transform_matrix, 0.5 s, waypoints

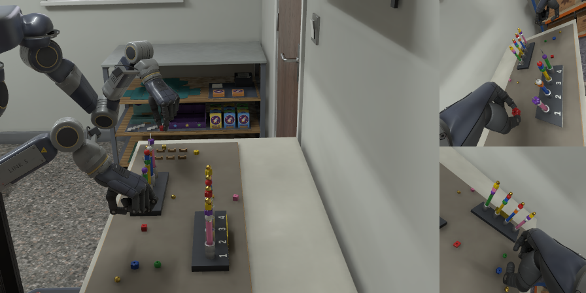R 423 -318 890, 0 0 -100, 100 1 0, 14, tips 17 26 106, 17 68 108, 7 44 74, -10 40 66, -21 39 59. L 446 127 939, 0 0 -100, -69 73 0, 5, tips 15 -32 125, 16 -60 126, 7 -44 65, -10 -42 57, -22 -41 52. Base. Camera 631 -1271 1462, -1 92 -39, 100 0 -3
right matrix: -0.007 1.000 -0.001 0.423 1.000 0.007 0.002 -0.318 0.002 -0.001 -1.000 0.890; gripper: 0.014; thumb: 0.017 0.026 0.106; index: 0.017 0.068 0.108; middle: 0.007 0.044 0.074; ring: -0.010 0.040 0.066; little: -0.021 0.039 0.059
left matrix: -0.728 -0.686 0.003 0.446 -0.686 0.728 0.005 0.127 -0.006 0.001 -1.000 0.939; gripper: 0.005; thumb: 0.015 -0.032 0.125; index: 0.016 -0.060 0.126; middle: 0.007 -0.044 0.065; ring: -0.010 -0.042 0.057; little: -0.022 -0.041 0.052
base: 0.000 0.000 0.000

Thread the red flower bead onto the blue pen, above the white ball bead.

right matrix: -0.007 1.000 -0.001 0.423 1.000 0.007 0.003 -0.318 0.003 -0.001 -1.000 0.890; thumb: 0.017 0.027 0.106; middle: 0.007 0.044 0.073
left matrix: -0.859 -0.511 -0.004 0.419 -0.511 0.859 0.003 0.035 0.002 0.005 -1.000 0.962; gripper: 0.000; thumb: 0.016 -0.042 0.122; index: 0.017 -0.050 0.123; ring: -0.010 -0.041 0.058; little: -0.021 -0.041 0.052
